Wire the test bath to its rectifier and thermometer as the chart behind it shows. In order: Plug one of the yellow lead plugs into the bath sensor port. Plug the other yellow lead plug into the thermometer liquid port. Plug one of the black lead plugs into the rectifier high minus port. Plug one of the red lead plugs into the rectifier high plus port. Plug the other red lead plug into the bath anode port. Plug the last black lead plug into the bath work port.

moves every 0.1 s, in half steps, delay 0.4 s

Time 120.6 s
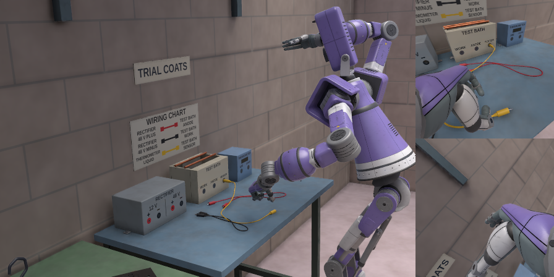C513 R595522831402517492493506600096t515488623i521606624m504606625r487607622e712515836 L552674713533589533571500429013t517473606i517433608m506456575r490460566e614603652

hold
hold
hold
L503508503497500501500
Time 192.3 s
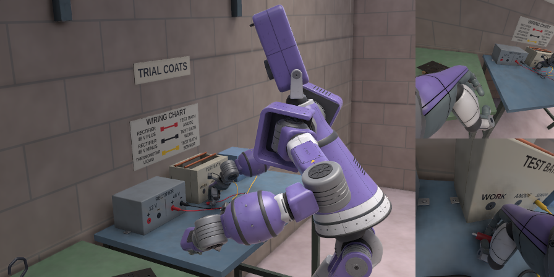C513 R495693754475596491476502597001t519536605i519558606m506545563r490542556e586626741 L494648559536571561586500449013t518473606i518434608m506456574r490460566e565590511

R500504500498500506500
R500504500498500506500
R500504500498500506500t500501500
Ri500498501e501496504
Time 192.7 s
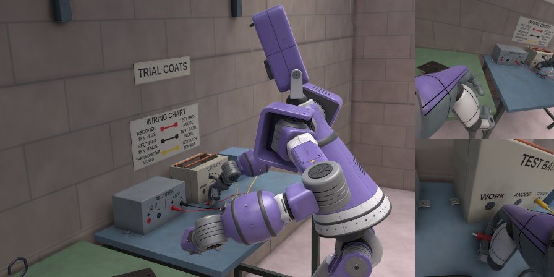C513 R495693754471595491476502597002t519535605i518560606m507544564r490541557e587626741 L494647559536571561586500449013t518473606i518434608m506456574r490460566e565590511

Rt500502500
hold
Rt499503500m500500510r500499509
Rt500510496i502492497m500500508r500499506
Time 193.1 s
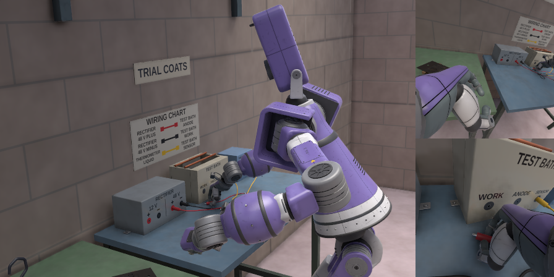C513 R495693754467594489476502597002t519534605i518560606m507544564r490541557e589626741 L494647559536571561586500449013t518473606i518434608m506456574r490460566e565590512

Rt501517491i503486493m500501502r500501502
Rt501519489i503484490m500500497r500500497
Rt502519489i503484491m500500497r500500497
Rm500500497r500500497
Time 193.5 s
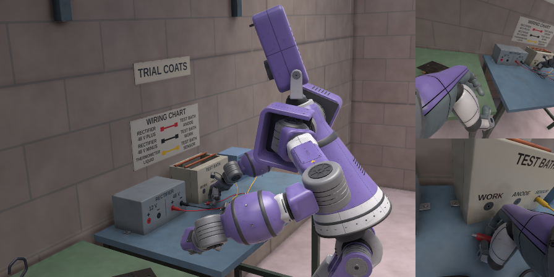C513 R495693754467594490476502597002t519534606i518559606m507543569r490540562e589625742 L494647559536571561586500449013t518473606i518434608m506456574r490460566e565590512

R500506500m500500497r500501497
Rm500500497
R500508500
Rm500501498r500501498
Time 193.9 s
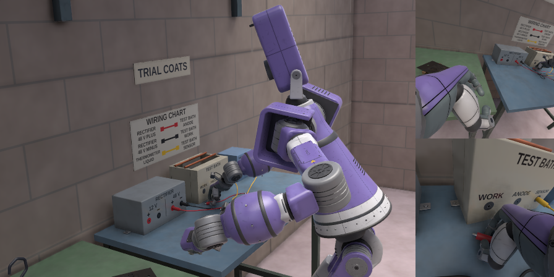C513 R495693754467594489476502597000t518536605i519558606m507544568r490540560e588625742 L494647559536571561586500449013t518473606i518434608m506456574r490460566e565590512

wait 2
R503504499
R505496497
R510484495
R515468494500502500500
R523456495499510504500
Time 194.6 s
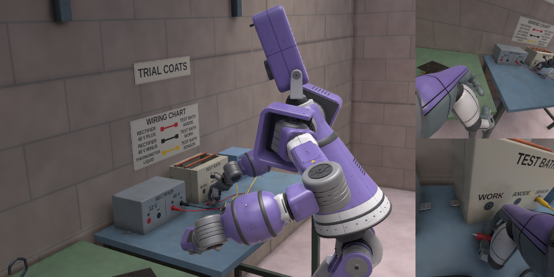C513 R495693754467594490476502597000t519536605i519559606m507545564r490542556e589625742 L494647559536571561586500449013t518473606i518434608m506456574r490460566e565590512

R532452498497518509500
R544450506493528515500
R550454514491538516500
R549464525491546514500e530474510
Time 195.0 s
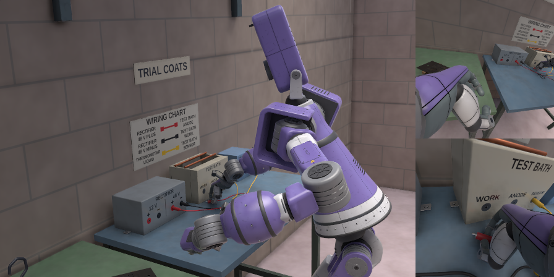C513 R497690753467594490476502597000t518536606i519559607m507545564r490542556e591623743 L494647559536571561586500449013t518473606i518434608m506456574r490460566e565590512

R544476533492550510500
R535492541491550503500
R525506544487548496500
R516514547487548489500
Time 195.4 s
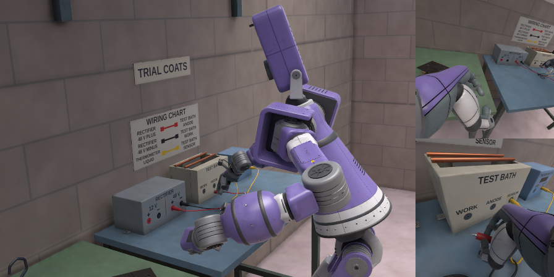C513 R505679754457590493496506600000t518536606i519559607m507545564r490542556e599618746 L494647559536571561586500449013t518473606i518434608m506456574r490460566e565590512

R510518547486542485500
R499520542488534485500
R489516534491524489500
R482514523494516492500
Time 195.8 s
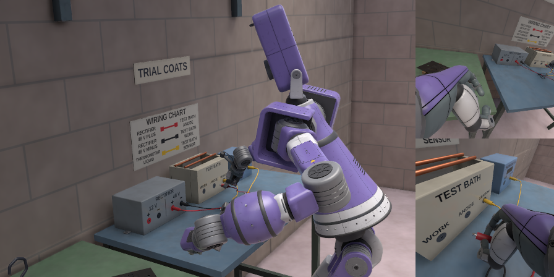C513 R513677763453588503532513594000t518536606i519559607m507545564r490542556e600617746 L494647559536571561586500449013t518473606i518434608m506456574r490460566e565590511

R482510517497510495500
R486506510499506497500
R492502506
hold
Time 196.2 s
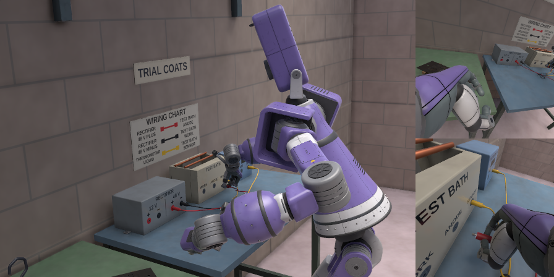C513 R513681772463593506556517581000t518536606i519559607m507545564r490542556e591622744 L494647559536571561586500449013t518473606i518434608m506456574r490460566e565590511

R498500499500500500500
hold
hold
R494502504
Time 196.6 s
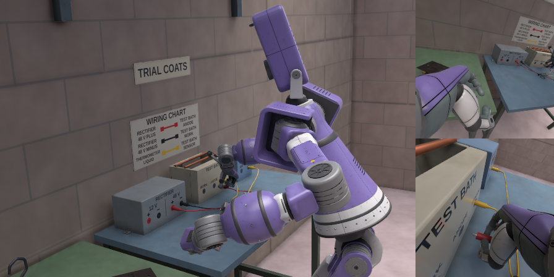C513 R510682775466594506561517578000t518536606i519559607m507545564r490542556e585624742 L494647559536571561586500449013t518473606i518434608m506456574r490460566e565590511

R489502507500502500500
R484500510
R484500511500502500500
R485500508e483496501
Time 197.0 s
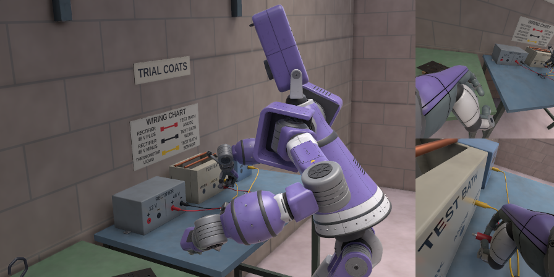C513 R510682775466594506561517578000t518536606i519559607m507545564r490542556e585624742 L494647559536571561586500449013t518473606i518434608m506456574r490460566e565590511

R489500507
R494500506
R494500504
R495500503
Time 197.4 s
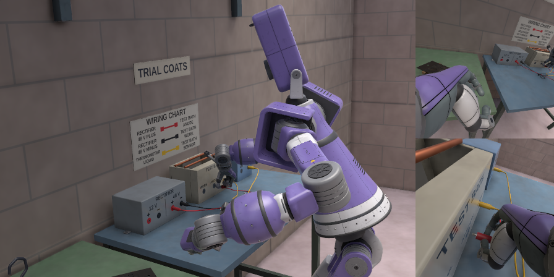C513 R507682777466594506562517577000t518536606i519559607m507545564r490542556e581624741 L494647559536571561586500449013t518473606i518434608m506456574r490460566e565590511

R495500503
hold
Rt504518489i503483489m500501499r500501500
hold
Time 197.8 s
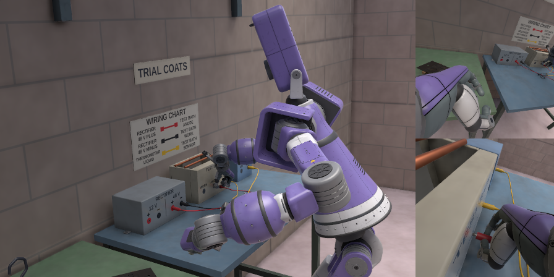C513 R505682778466594506562517577000t518536606i519559607m507545564r490542556e579624742 L494647559536571561586500449013t518473606i518434608m506456574r490460566e565590511

hold
hold
R497500503503502503500
R495500503506502508500
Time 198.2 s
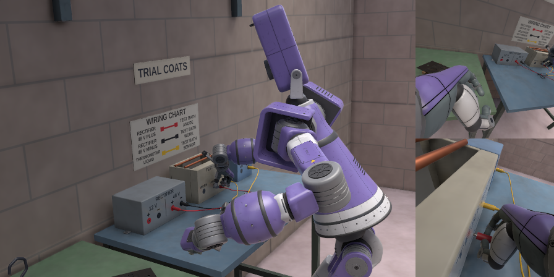C513 R505682778466594506562517577000t518536606i519559607m507545563r490543556e579624741 L494647559536571561586500449013t518473606i518434608m506456574r490460566e565590511

R494500504509502511500
R494500506511504512500
R489498507508504509500
R487496508503504505500
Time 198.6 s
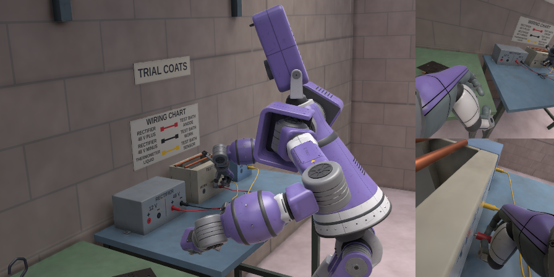C513 R505682778465593507562517577001t519536606i518559607m507546563r490543556e579624741 L494647559536571561586500449013t518473606i518434608m506456574r490460566e565590511

R487494508501504503500
R489496507500506500500
hold
hold
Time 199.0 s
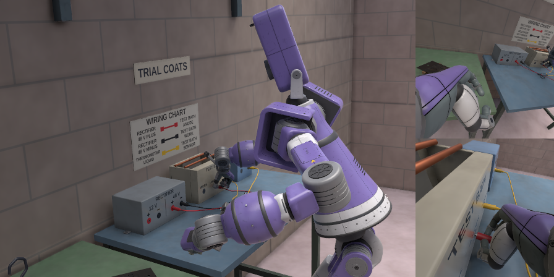C513 R504683779459590514563517576001t519536606i518559607m507546563r490543556e581625741 L494647559536571561586500449013t518473606i518434608m506456574r490460566e565590511

hold
Rt502509495i502491495
Rt501500500i500499500
Rt500499500i500501500
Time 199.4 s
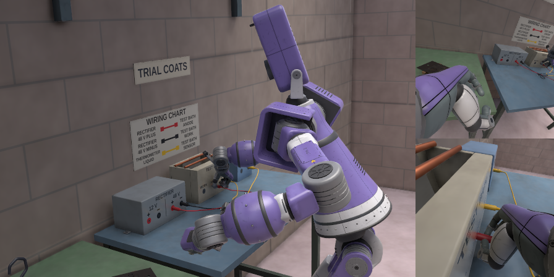C513 R503682779459590515565517574001t518536606i518559607m507546563r490543556e579625740 L494647559536571561586500449013t518473606i518434608m506456574r490460566e565590511

Rt501498500i500501500
Rt500498500i500501500
Rt500497501i500502499
Rt499494500i499505500m500499504r500498504
Ri499506500m500498507r500499505
Rt499496500i499504501m500498507r500499505
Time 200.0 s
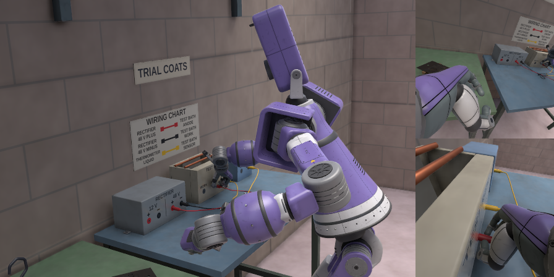C513 R502682780459590515565517574004t518535606i518561607m507546563r490543556e578625740 L494647559536571561586500449013t518473606i518434608m506456574r490460566e565590512

Ri500501501m500500506r500499505
Rm500500504r500499504
R503500499r500499503
R505500497m499500503r500499502
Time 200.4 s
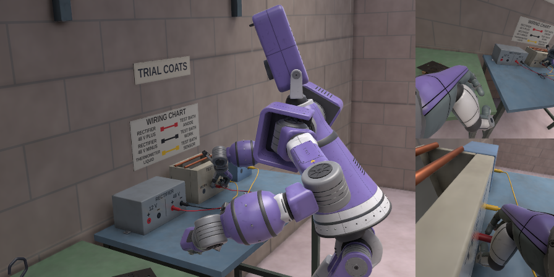C513 R502682780459590515565517574011t518529606i517566607m507544567r490542559e578625740 L494647559536571561586500449013t518473606i518434608m506456574r490460566e565590511

R506500496m499500503
R508494494r500500501
R516484490m501500500
R522476484500496500500m500500499
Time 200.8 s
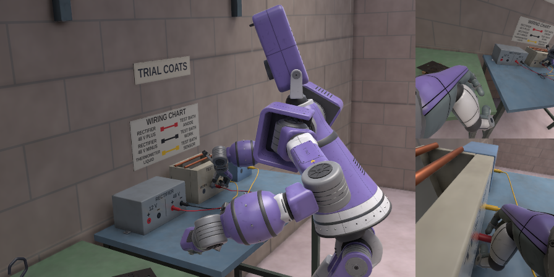C513 R502682780459590515565517574013t517528606i517567608m507543573r490541565e579625740 L494647559536571561586500449013t518473606i518434608m506456574r490460566e565590511

R527472477502490501500m500500499
R531474470504480501500
R535480465507468504500e572464524
R535486459508456507500
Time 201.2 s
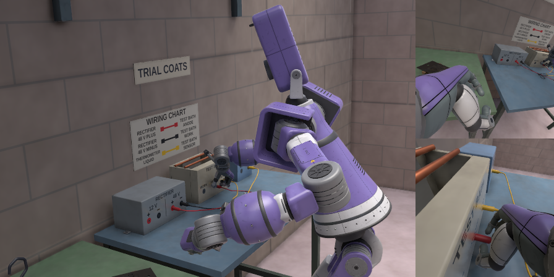C513 R504680778459590515565517574013t517528606i518567608m506543575r490540566e581625741 L494647559536571561586500449013t518473606i518434608m506456574r490460566e565590511

R536490455508448509500
R530494455508444509500
R521496461508442509500
R510498470504442506500
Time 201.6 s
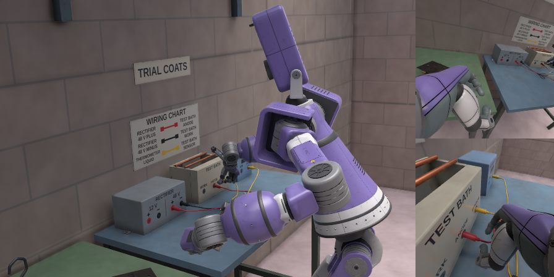C513 R511675772455589512553515583013t517528606i518567608m506543574r490540566e593620745 L494648559536571561586500449013t518473606i518434608m506456574r490460566e565590511

R501498477503442503500
R494500481505442504500
R489500484505440504500
R488500485503442503500
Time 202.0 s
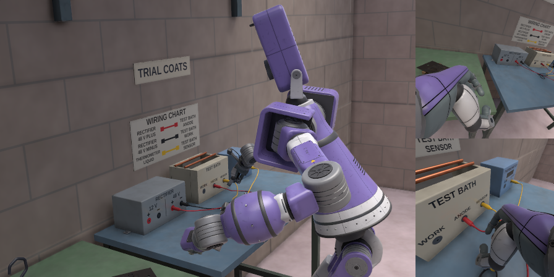C513 R517673762448585498515512598012t517528606i518567608m506543574r490540566e609607750 L494647559536571561586500449013t518473606i518434608m506456574r490460566e565590511

R488502485503442503500
R489506484504444501500
R490512484504444499500
R492512485506450500500
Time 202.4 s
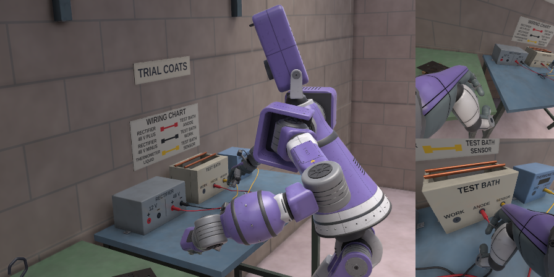C513 R516673757451585478471508595012t517528606i518567608m506543574r490540566e613596752 L494647559536571561586500449013t518473606i518434608m506456574r490460566e565590511

R494512485506460502500
R496512488506468500500
R497512489505472497500
R497512489505470497500
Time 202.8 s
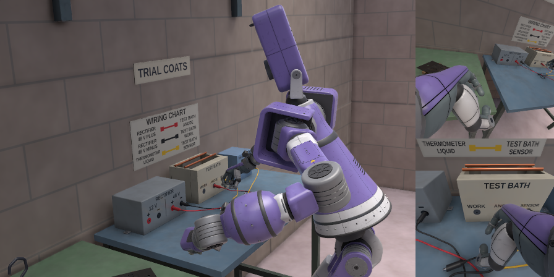C513 R515675753464585462434505575012t517528606i518567608m506543574r490540566e612593753 L494647559536571561586500449013t518473606i518434608m506456574r490460566e565590511

R497512491506470500500e477500505
R497514489506472500500e485508501
R497512489504474499500
R499512489504478499500
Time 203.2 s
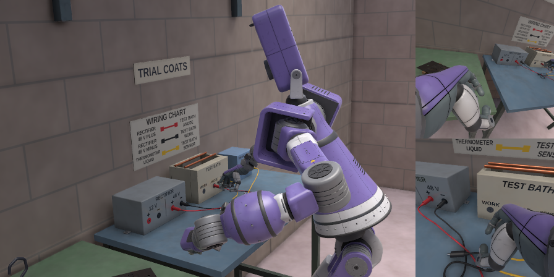C513 R514677750474587458417503556012t517528606i518567608m506543574r490540566e608594754 L494647559536571561586500449013t518473606i518434608m506456574r490460566e565590511

R498506493504482501500
R499502496
hold
hold
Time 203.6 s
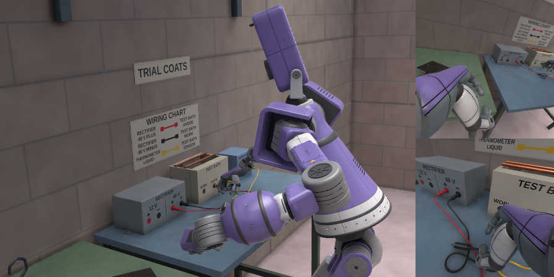C513 R514680748483589457408501538012t517528606i518567608m506543574r490540566e605595754 L494647559536571561586500449013t518473606i518434608m506456574r490460566e565590511

Ri500499500
R499504497t500505500i500495500
R497506495503500499500
R497510491505498497500i501495500
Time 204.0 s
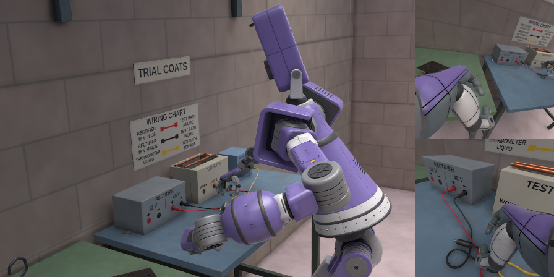C513 R514681747486589457405500531012t517528606i518567608m506543574r490540566e604597754 L494647559536571561586500449013t518473606i518434608m506456574r490460566e565590511

R496512486506498496500i501495500
R494514485506498496500i501495500
R494514487508500496500t500502500i500495500
R494514485508500496500t500503500i500495500
R495514484506498496500t500503500i500495500
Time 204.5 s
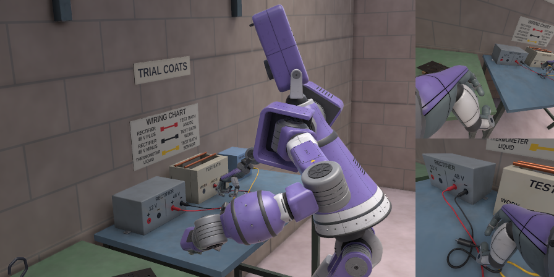C513 R513682746487590459405500530006t517532606i518562608m506543574r490540566e603597754 L494647559536571561586500449013t518473606i518434608m506456574r490460566e565590511

R494516487506498496500t501503500i501495499
R495516490505498497500t501503500
R498518493t500503500
R501518498503500499500t500504500
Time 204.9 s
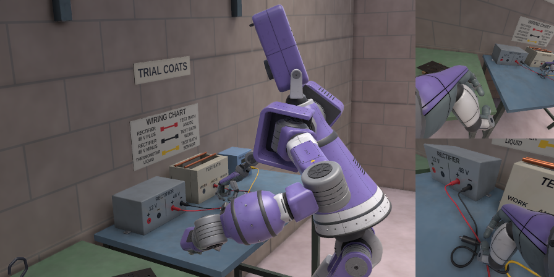C513 R512685743490592463405502530000t517534606i519556608m506543574r490540566e601598754 L494647559536571561586500449013t518473606i518434608m506456574r490460566e565590511

R500514500t500504500i500499500
R499510496t500505500
R496506486t500502498i500497498m500500499r500500499
R492504474t501503497i501496498m500500498r500500498e494506500
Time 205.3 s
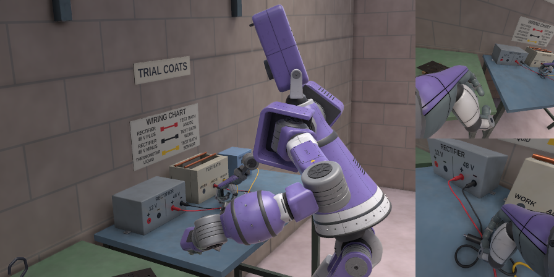C513 R511689740492594466404503529000t518538607i519552608m506543574r490540566e599601753 L494647559536571561586500449013t518473606i518434608m506456574r490460566e565590511

R488502466t501504497i501495498m500500498r500500497
R489502463t501505497m500501498
R490500465t500504498i500497499
R491496470m500500499
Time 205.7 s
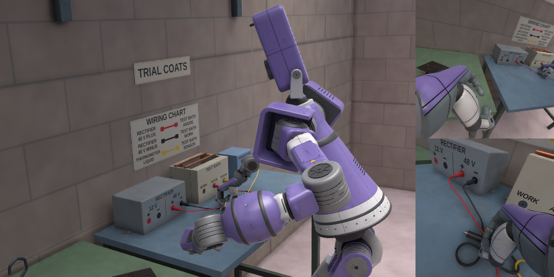C513 R511691740493594467404503529000t517540607i519552607m506543574r490540566e599603753 L494647559536571561586500449013t518473606i518434608m506456574r490460566e565590511

R495486484497500501500
R500474500495500503500t501504498
R506466521490500505500t501500499i500502499m500500501
R511464535487500506500t500493501i498510500m500500502r500500502
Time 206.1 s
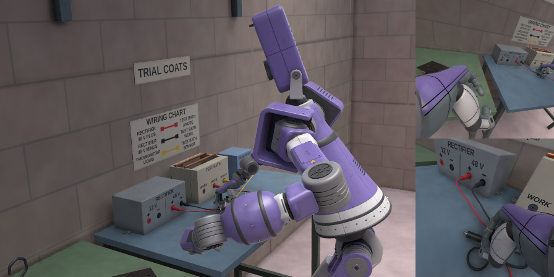C513 R509691733493594467404503529000t517540606i520550607m506544571r490540563e598605752 L494647559536571561586500449013t518473606i518434608m506456574r490460566e565590512

R511470535489500507500t500489500i498515501m500500502r500500503
R508478526492500506500t499489501i498513501m500500502
R504488514494500504500t500493500m500500502
Rt500497500
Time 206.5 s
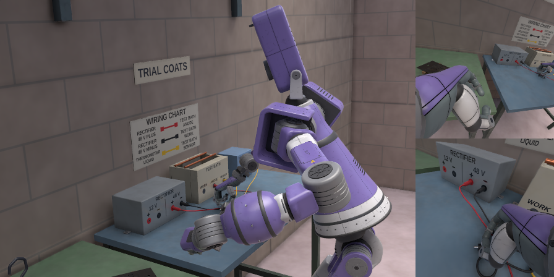C513 R509686732491593463404502529000t518539606i519551607m506543571r490540563e599602753 L494647559536571561586500449013t518473606i518434608m506456574r490460566e565590512

hold
hold
R499506491503496499500t500501500i500498500
R498512480505490497500t500504499i500496499m500500498r500500498
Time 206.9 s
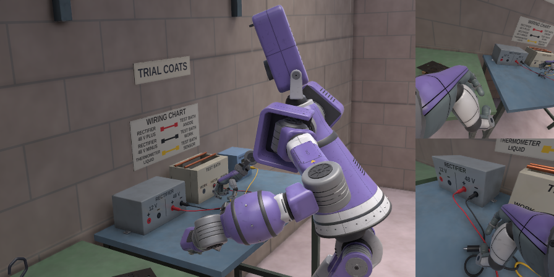C513 R510681738487590457404500529012t517528607i517566608m506543574r490540566e601597754 L494647559536571561586500449013t518473606i518434608m506456574r490460566e565590512

R499518466508482494500t500501500i500499500m500500499r499500500
R498524455513474494500m500500501r500500501
R497528457512476496500r500500501
R499528466508482496500m500500501
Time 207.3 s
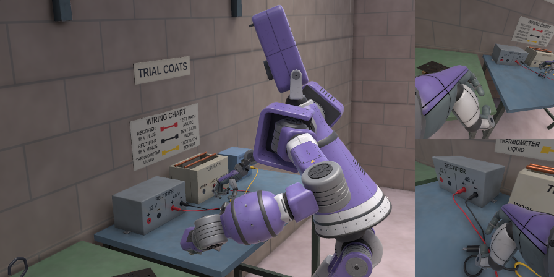C513 R510682737488590458404500528013t517527606i517566608m506543574r490540566e601597754 L494647559536571561586500449013t518473606i518434608m506456574r490460566e565590512

R499528478505488497500e478512497
R499528491
R500522500
R503520499
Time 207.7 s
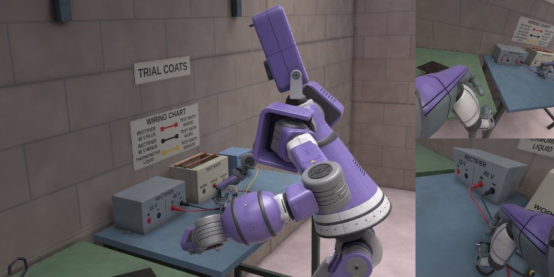C513 R510686729497593464401502512011t517528606i517565608m506543574r490540566e597601754 L494647559536571561586500449013t518473606i518434608m506456574r490460566e565590512

R501510504
R501506511
R501506517
R502506520
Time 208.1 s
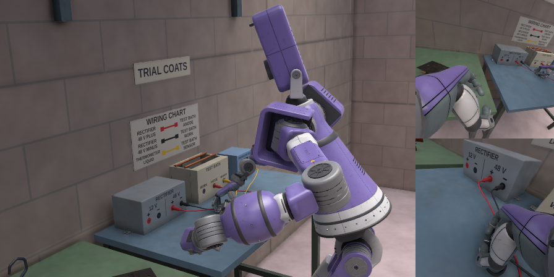C513 R510692726500594466400503507011t517528606i517565608m506543574r490540566e594603753 L494648559536571561586500449013t518473606i518434608m506456574r490460566e565590511

R502504520m500501502
R502504520
R501504515m499501503
R503504509
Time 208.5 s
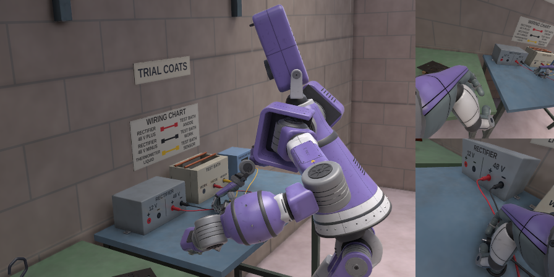C513 R510693728500594466400502507011t517528606i517565608m506543573r490540566e593604753 L494648559536571561586500449013t518473606i518434608m506456574r490460566e565590511

R503504505
Rm500500502
hold
hold
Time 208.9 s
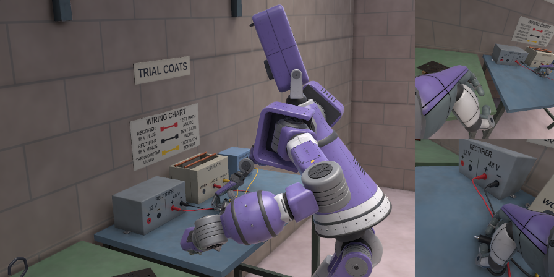C513 R510693732500594466400502507011t517528606i517565608m506544573r490540566e594604753 L494648559536571561586500449013t518473606i518434608m506456574r490460566e565590511

R502504501
Rt500501500i500500501m501500500
Rt500502500i500499500m500500499
Rt501509497i501492497m500500497r500500498
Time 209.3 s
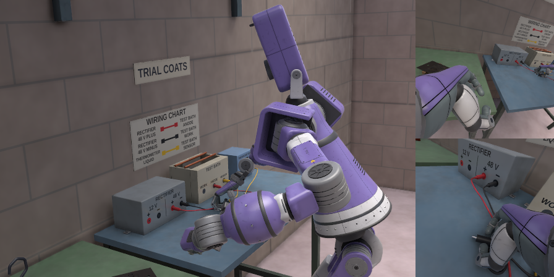C513 R510693733499594466400502507011t517528606i518565607m506544575r490540566e594604753 L494647559536571561586500449013t518473606i518434608m506456574r490460566e565590511

Rt502516493i503485493r500500497
R502504501t502519491i503483491m500500497r500500497
Rt501513494i502489495m500500497r500500497
Rt500509496i499492497m500500497r500500497
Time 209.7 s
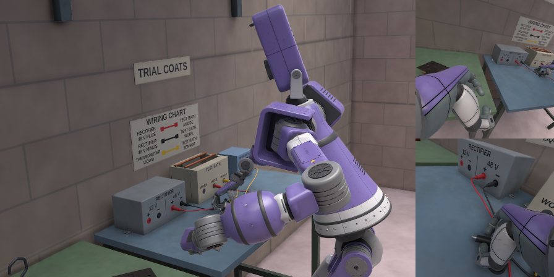C513 R510693733499594466400502507010t518530606i518565607m506544575r490540566e594604753 L494647559536571561586500449013t518473606i518434608m506456574r490460566e565590511

Rt501510495i499491496m500500497r500500497
Rt501512493i500488494m500500497r500501497
R500504500t502515492i503485493m500500497r500501497
R502506501t502517491i503484492m500500497r500501497
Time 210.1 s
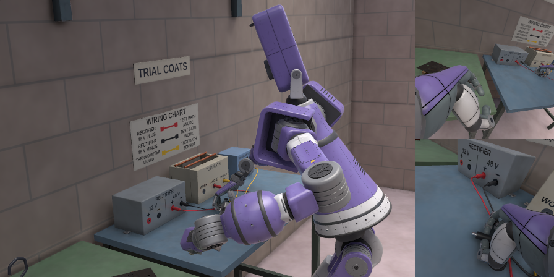C513 R510693733500594466400502507000t518536605i521559606m506544571r490540562e594604753 L494647559536571561586500449013t518473606i518434608m506456574r490460566e565590511

R502508501i503484491m500500497
Rt502517490i503483491m500500497r500501498
hold
Rm500501498r500501499
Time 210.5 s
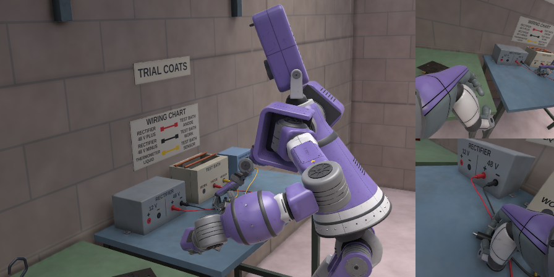C513 R510693733500594466400502507000t518537605i518559606m506544567r490541558e594604753 L494647559536571561586500449013t518473606i518434608m506456574r490460566e565590511

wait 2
R501504498
R501498498
R501486498499500497500
R500470500499502497500i502483490
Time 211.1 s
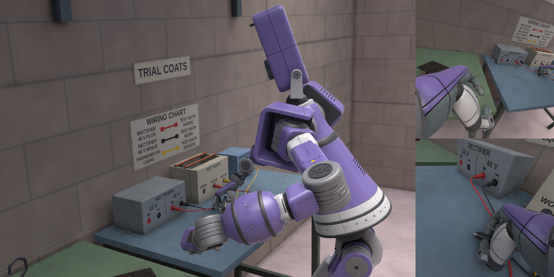C513 R510693733499594466400502508000t518536605i520559606m506545563r490543555e594604753 L494648559536571561586500449013t518473606i518434608m506456574r490460566e565590511

R499460504498512499500t501514493i501487493r500501500
R498458506496522501500t501509496i501491496m500501499r500501499
R499464510494532500500t501508496m500500499
R497468514492544499500i500492496
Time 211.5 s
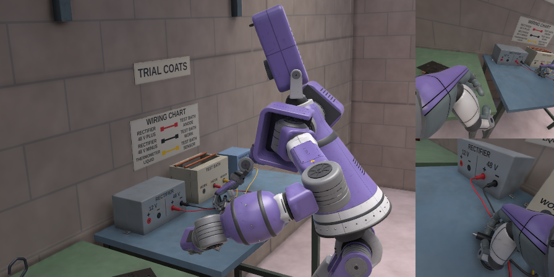C513 R510691733500594465400503508000t518537605i520559607m506545563r490543555e594604753 L494647559536571561586500449013t518473606i518434608m506456574r490460566e565590511

R499472516490552499500r500500501
R498474518489556501500t501509495i500491495m500500501
R498478518489558501500t502511494i502489494
R499482516491558501500t502513493i503487493
